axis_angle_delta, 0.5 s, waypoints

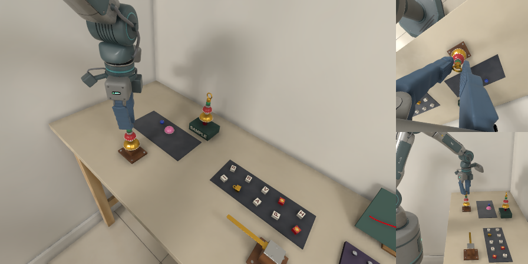R 498 174 127, 0 1 -100, 83 56 1, 19. Camera 192 -191 503, 67 32 -66, 51 -86 10

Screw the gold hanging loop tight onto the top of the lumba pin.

position: 0.1 -1.0 0.0; rotation: 0.00 0.01 -1.00 67.7; gripper: 1.3
